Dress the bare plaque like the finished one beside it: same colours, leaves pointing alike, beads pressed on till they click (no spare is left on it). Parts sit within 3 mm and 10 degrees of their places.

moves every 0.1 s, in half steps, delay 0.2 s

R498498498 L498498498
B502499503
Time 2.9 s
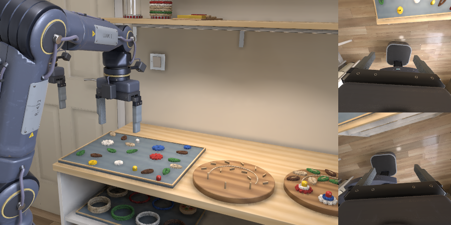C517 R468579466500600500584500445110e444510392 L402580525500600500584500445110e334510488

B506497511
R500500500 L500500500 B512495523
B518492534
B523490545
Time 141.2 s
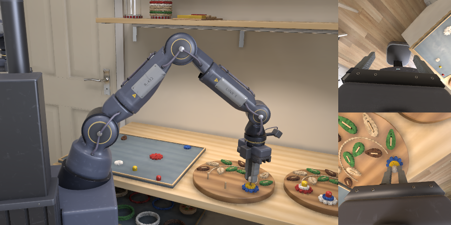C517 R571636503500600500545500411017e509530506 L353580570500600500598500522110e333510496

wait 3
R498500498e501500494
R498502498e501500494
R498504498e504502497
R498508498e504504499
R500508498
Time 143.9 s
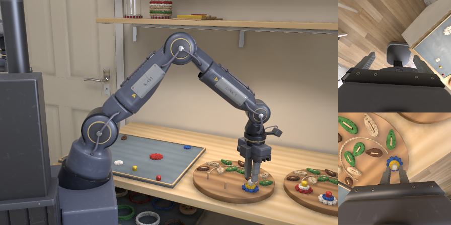C517 R571635503500600500545500411023e508529505 L353580570500600500598500522110e333510496

hold
hold
hold
R500504498
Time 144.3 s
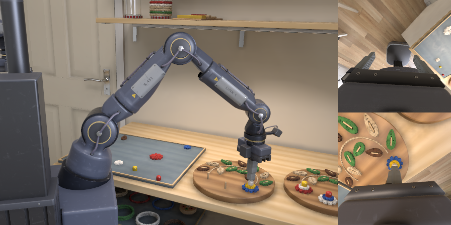C517 R571635503500600500545500411000e508529505 L353580570500600500598500522110e333510496

R500508500
R498510500
R498512498
R498516498
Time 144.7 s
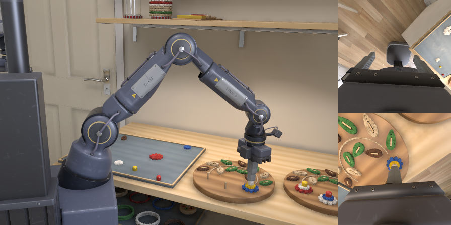C517 R571636503500600500545500411000e509530505 L353580570500600500598500522110e333510496

R498520498
R498524498
R498526500
R498528500
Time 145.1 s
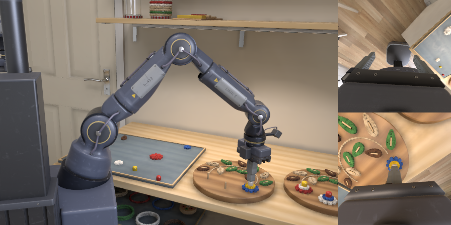C517 R571637503501600500545500411000e509530505 L353580570500600500598500522110e333510496

hold
hold
R496508501
R487488508
R455474534500498502500
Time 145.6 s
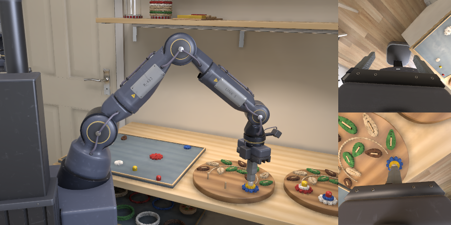C517 R571637503501600500545500411000e509530505 L352581570500600500598500522110e333510496

R423466558500496500540
R403478572500496498540
R399492574500496500540
R398498577500496502540
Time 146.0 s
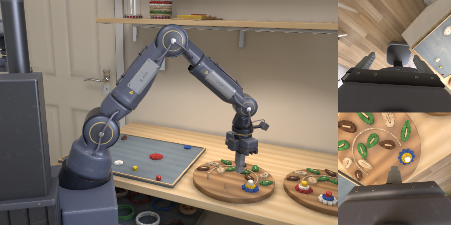C517 R557632514501600500547500412006e498521508 L353580570500600500598500522110e333510496

R398498579500496500540
R396498579500496500528
R396498579
R398498577500496502500
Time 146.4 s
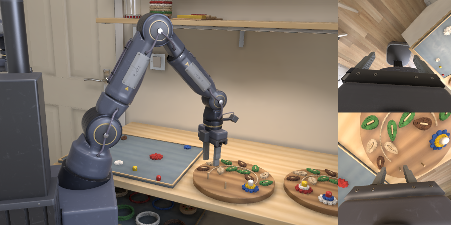C517 R537632529501600500550499413056e490516508 L353580570500600500598500522110e333510496

R396498579
R398500579502496500500
R400500576502496500500
R398500577500496502500
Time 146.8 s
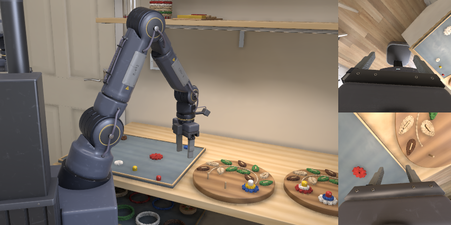C517 R512632549501600500553499415063e483512508 L353580570500600500598500522110e333510496

R398498579
R400498576500498502500
R398498579502496500500e516520546
R398500579502496500500
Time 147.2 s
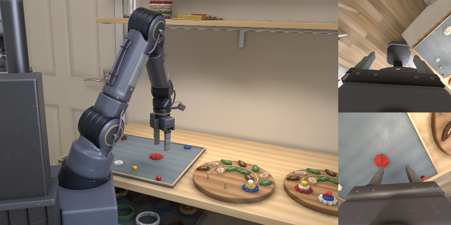C517 R493632564500600500555500416063e484514512 L353580571500600500598500522110e333510496

R400500576
R396498579500496502500
R398498579
R400498578500496500500
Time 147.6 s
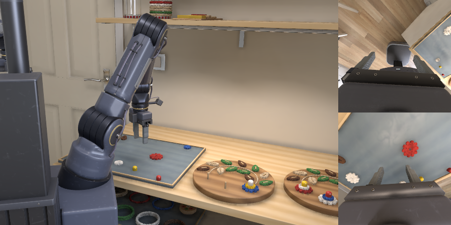C517 R468632583500600500557500418063e486520528 L353580570500600500598500522110e333510496

R398500577502496500500
R401502574502496502500
R407504571e462542576
R421514561500498500500e465544569
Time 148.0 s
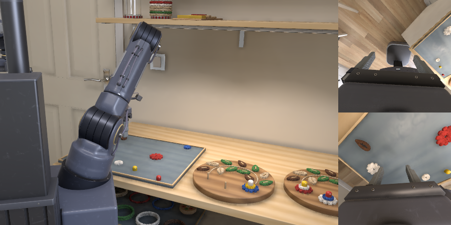C517 R446632600500600500560500420063e479527546 L353580571500600500598500522110e333510496

R442526543500498500500
R469528522502498500500
R491524506
R502514498
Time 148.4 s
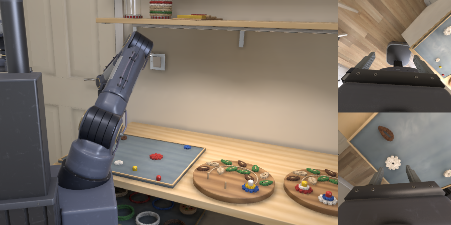C517 R433637610500600499561499421063e472535557 L353580571500600500598500522110e332510495

hold
hold
hold
hold
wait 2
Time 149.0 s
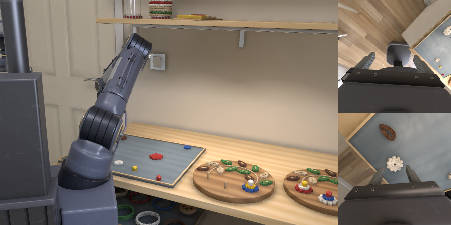C517 R433639610500600500561500421063e472535558 L353580570500600500598500522110e332510495

hold
hold
R502498498
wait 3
R500518498
R500538498
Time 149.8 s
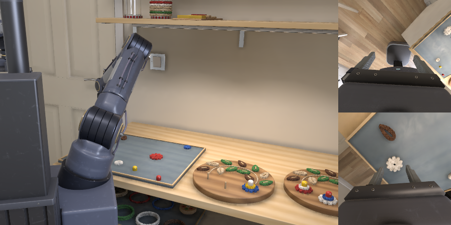C517 R433639610500600500561500421063e472535558 L353580570500600500598500522110e332510496

R500540498
R502528498
R502516498
R500506498500500500487
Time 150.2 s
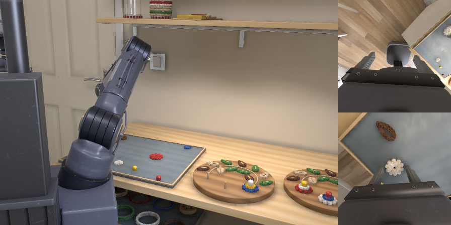C517 R433646610500600500561500421063e471538561 L353580571500600500598500522110e332510496

hold
hold
hold
hold
